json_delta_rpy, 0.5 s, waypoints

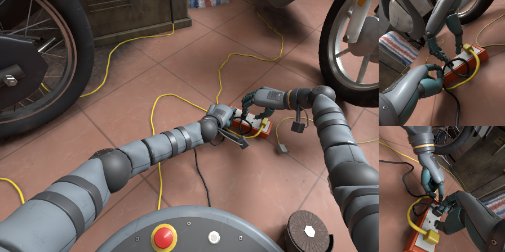R 560 -222 72, 21 16 -97, 45 86 24, 29, tips 15 24 124, 21 68 125, 4 69 125, -13 70 121, -27 72 109. L 541 -127 31, 24 -12 -96, -85 45 -27, 0, tips 32 -79 92, 29 -114 120, 5 -40 64, -10 -38 59, -22 -38 55. Camera 122 -1 641, 56 0 -83, -1 -100 0

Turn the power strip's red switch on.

{"right": {"position": {"x": -2.0, "y": -1.6, "z": -10.6}, "rotation": {"roll": -1.5, "pitch": 0.7, "yaw": -0.4}, "grip": 0.32, "thumb": {"thumb_x": 0.3, "thumb_y": -0.7, "thumb_z": -0.7}, "index": {"index_x": -1.0, "index_y": 2.7, "index_z": 0.5}, "middle": {"middle_x": 0.0, "middle_y": -0.1, "middle_z": 0.0}, "ring": {"ring_x": 0.0, "ring_y": 0.1, "ring_z": 0.0}, "little": {"little_x": -0.1, "little_y": 0.4, "little_z": -0.2}}, "left": {"position": {"x": 2.4, "y": -1.2, "z": 20.7}, "rotation": {"roll": 0.3, "pitch": 0.3, "yaw": -0.2}, "thumb": {"thumb_x": -0.1, "thumb_y": 5.6, "thumb_z": 6.8}, "index": {"index_x": 0.0, "index_y": 9.9, "index_z": 3.4}, "middle": {"middle_x": 0.0, "middle_y": 0.5, "middle_z": 0.4}, "ring": {"ring_x": 0.6, "ring_y": -0.3, "ring_z": 0.1}, "little": {"little_x": 0.5, "little_y": 0.2, "little_z": 0.2}}}
